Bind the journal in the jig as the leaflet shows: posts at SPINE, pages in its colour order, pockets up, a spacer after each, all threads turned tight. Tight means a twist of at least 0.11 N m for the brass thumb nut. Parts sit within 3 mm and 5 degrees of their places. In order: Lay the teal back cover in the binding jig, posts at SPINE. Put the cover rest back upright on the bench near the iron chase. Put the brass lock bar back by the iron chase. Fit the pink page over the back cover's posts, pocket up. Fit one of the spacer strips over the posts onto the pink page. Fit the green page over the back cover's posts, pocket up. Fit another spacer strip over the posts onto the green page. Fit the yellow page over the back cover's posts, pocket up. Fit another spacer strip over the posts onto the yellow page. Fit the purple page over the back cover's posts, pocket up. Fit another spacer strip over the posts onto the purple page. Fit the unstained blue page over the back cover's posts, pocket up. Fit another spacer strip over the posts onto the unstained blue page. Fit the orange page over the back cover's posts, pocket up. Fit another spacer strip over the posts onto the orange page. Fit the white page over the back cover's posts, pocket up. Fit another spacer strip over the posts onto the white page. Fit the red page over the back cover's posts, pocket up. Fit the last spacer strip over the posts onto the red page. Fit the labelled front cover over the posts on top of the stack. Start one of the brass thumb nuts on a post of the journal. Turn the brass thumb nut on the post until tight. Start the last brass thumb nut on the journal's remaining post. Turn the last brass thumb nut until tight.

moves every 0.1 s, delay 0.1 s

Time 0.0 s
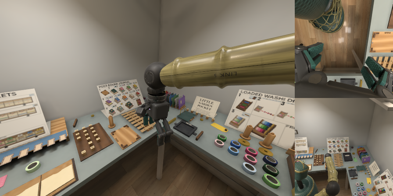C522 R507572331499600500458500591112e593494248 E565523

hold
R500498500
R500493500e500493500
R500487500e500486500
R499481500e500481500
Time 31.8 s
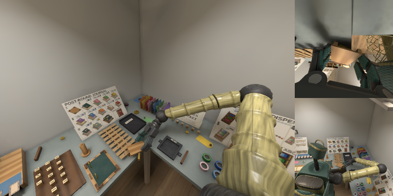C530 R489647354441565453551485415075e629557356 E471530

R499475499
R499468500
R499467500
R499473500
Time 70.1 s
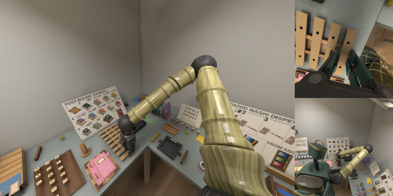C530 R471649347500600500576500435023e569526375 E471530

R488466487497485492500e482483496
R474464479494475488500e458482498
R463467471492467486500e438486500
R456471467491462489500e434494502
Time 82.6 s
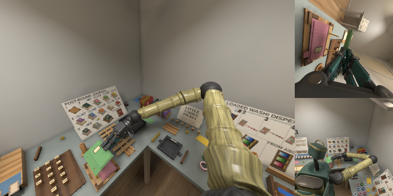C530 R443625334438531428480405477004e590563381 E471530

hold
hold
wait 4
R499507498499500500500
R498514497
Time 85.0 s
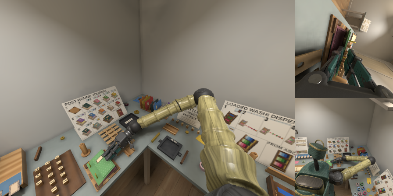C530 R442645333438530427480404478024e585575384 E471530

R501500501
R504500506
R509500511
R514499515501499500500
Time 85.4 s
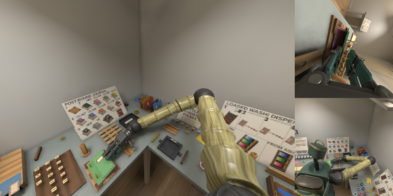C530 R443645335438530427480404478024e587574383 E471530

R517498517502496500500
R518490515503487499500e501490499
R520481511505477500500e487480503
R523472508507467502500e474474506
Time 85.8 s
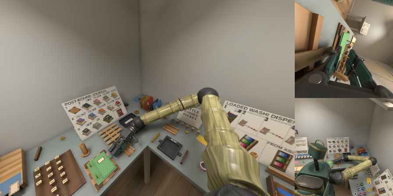C530 R451642341448532421483405473024e588569382 E471530

R525466507510460505500e467472507
R523469507515459508500e466472506
R519474508520461512500e472470503
R514483508525467514500
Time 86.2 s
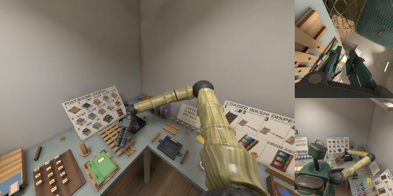C530 R461630345491545411513412454024e577558384 E471530

R510490508529472515500
R505496508529478514500
R501501508530482513500e501473492
R499508508534484512500e502473491
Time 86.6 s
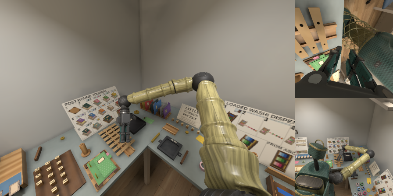C530 R465627349507577437550442436024e576545381 E471530

R498514509538485511500e499470490
R497519508538486510500e494471491
R496521506534487508500e488477494
R497520503522491504500
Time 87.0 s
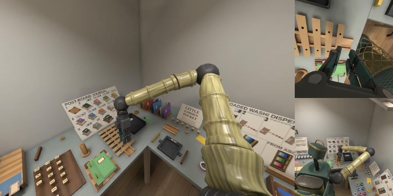C530 R465634353502599486571489431024e574534378 E471530

R498517501509496502500
R500510500503499501500
hold
R500500499
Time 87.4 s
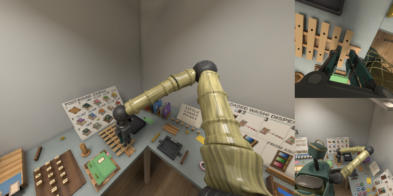C530 R464640353500600500575500434024e572533378 E471530

hold
hold
hold
R499505499500500500505
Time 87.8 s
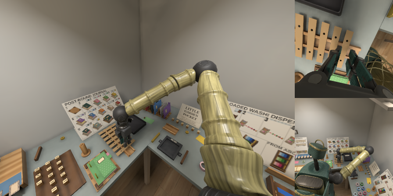C530 R464640353500600500575500434024e572534378 E471530

R499512499
R500518500
R500520501e493512505
R500517500e495511505
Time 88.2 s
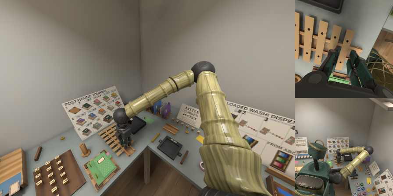C530 R464646353500600500575500434029e569537380 E471530

R499512500e497508504
R500506500500500500500
R500502499
hold
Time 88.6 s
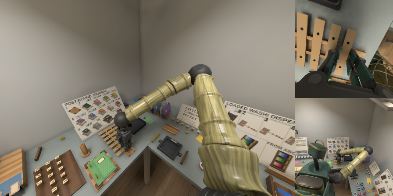C530 R464650353500600500575500434029e568539381 E471530

hold
R500501500500500500489
hold
hold
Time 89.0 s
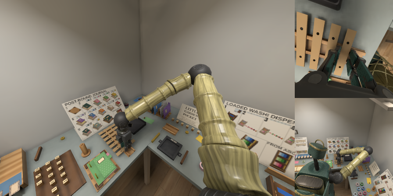C530 R464650353501600500575500434025e568539381 E471530

hold
hold
R500501500500500501494
hold
hold
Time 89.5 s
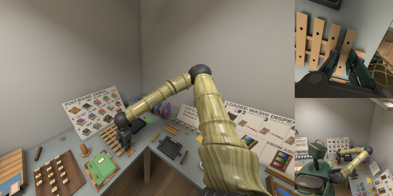C530 R464650353500600500575500434023e568539381 E471530

R499492500
R498482499500498499500
R493470491499487497500e494485495
R485463481497475494500e481483497
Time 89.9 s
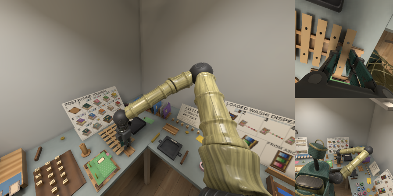C530 R463643352501600500580499441023e568535379 E471530

R475463470495464493500e462482498
R466467462494457493500e448485500
R461473459494453496500e446492501
R461478461495453501500e453499501
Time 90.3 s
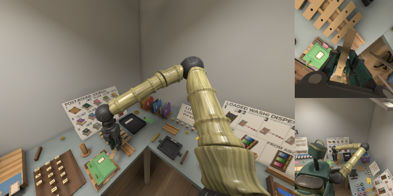C530 R450629338512599496599488497023e549528379 E471530

R463483464497453505500e460504501
R465489469498455507500e467507502
R470500475500459508500e474511503
R477510482501465508500e481514504
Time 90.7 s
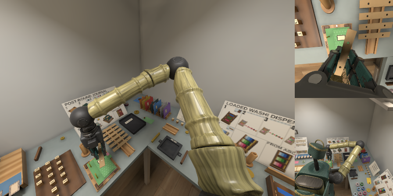C530 R435624324505600499581496559023e534531380 E471530

R488516491501477506500e490515505
R496518496500488503500
R499512499
hold
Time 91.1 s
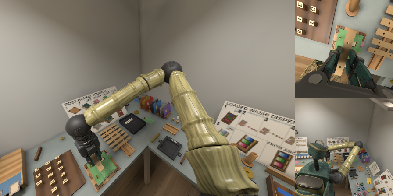C530 R432631322500600500565500576023e530536381 E471530

R501500500
R501500500
hold
hold
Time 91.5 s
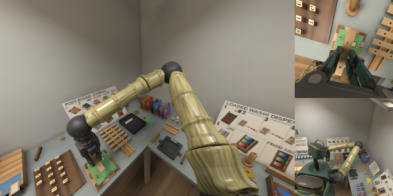C530 R432631322500600500565500576023e530536381 E471530

R494502494
R490506488
R488511487
R490515489e481509500
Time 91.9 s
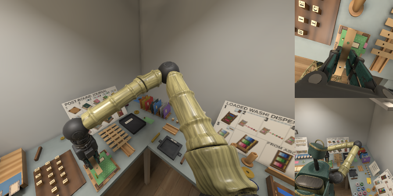C530 R429633318500600500565500576023e524536380 E471530

R495515494e489511502
R499515498e494510502
R500519500e496511503
R500524500e493513503
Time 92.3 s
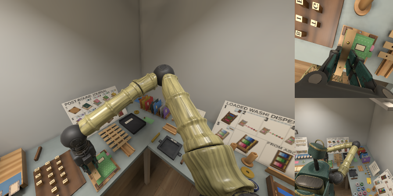C530 R427641317500600500565500576023e520540381 E471530

R499524500e493513503
R499520500
R500511500
hold
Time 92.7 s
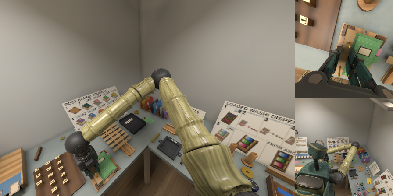C530 R427649317500600500565500576023e517545382 E471530

hold
hold
R500500500500500500510
R500500500500500500505
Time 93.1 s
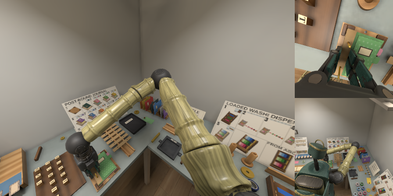C530 R427649317500600500565500576026e518545382 E471530

hold
hold
R500499499
R500491499
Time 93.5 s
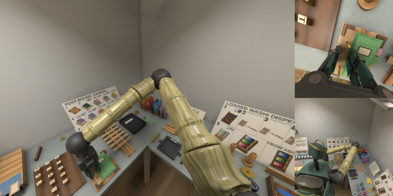C530 R427649317500600500565500576028e518545382 E471530

R500481501500501500500
R501466505500503500500e514483497
R503457512500506501500e523480497
R507458530500510502500e539482500
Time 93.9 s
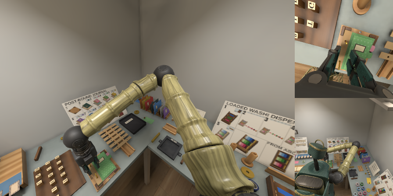C530 R428636319499600500569500573028e524538381 E471530

R511464548500513503500e551488502
R515473560499515503500e556497503
R517480564499515502500e553501502
R518484565499514502500e550506501
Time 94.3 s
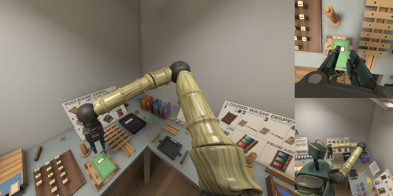C530 R434624343495600499582504557028e546535382 E471530

R520486566500513501500e545505499
R522489566500514500500e540505498
R522490566499514500500e536507498
R522491565499514500500e531508498
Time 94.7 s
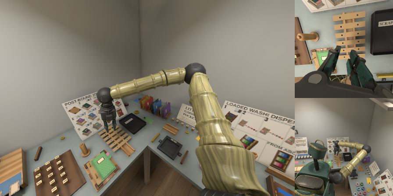C530 R443618371493600499592507539028e565538381 E471530

R523491566499514499500e526505497
R524491564499514498500e520504497
R525491564499514498500e515504498
R525491564499514497500e510504499
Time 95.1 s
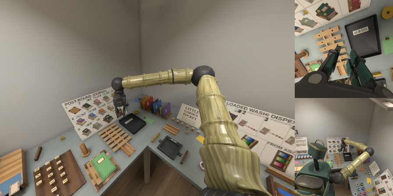C530 R453614399494600497598506518028e574541380 E471530

R526491564499514497500e505501499
R527492564499514496500e501501500
R528492563500515495500e497501501
R528492562500516495500e493501502
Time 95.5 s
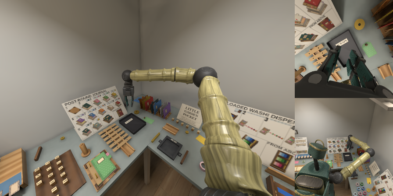C530 R465610427499600495600501497028e576542380 E471530

R528492563499516495500e487500503
R530493562499516494500e483501504
R531495561500517492500e476502506
R532497561500518491500e471504506
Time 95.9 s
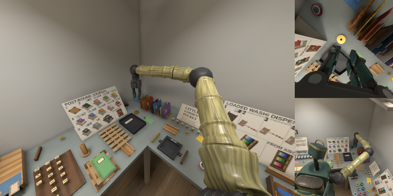C530 R478607454505600492596493473028e569543382 E471530

R532501558501519491500e468507507
R530511549501519491500
R525518536501518492500
R516522519501512495500
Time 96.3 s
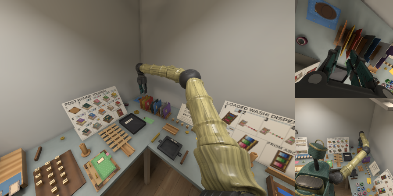C530 R492611475514598488583482447028e556548385 E471530

R507519504502505497500
R500512498
hold
hold
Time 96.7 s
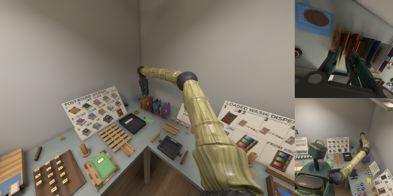C530 R494617476516598489580481443028e555550386 E471530

R500499500500500500500
hold
R500500499500500500488
R500506498
